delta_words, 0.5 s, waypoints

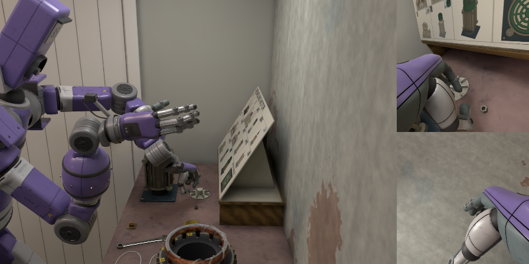R -49 258 861, 79 -18 59, 58 -10 -81, 96, tips 15 -12 123, 21 106 124, 4 106 125, -13 107 122. L -28 678 1214, 16 99 -2, -57 8 -82, 13, tips 18 -27 106, 17 -66 108, 7 -43 74, -10 -40 66. Base. Camera 747, 0 35 94, 100 0 0

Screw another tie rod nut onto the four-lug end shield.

R right 0 tipaway 0t500500500 L right 17 down 68 near 5 tipaway 1 tipleft 9 open 1t500500500i500500500m500500500r500500500 B500500500
